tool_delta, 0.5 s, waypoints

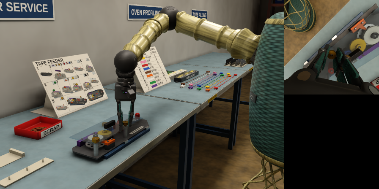R -58 395 1103, 0 100 0, -100 0 -4, 22. Base. Camera 488, 0 25 97, 100 -2 0

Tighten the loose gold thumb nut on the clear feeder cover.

R501499500500500433515 B500500500
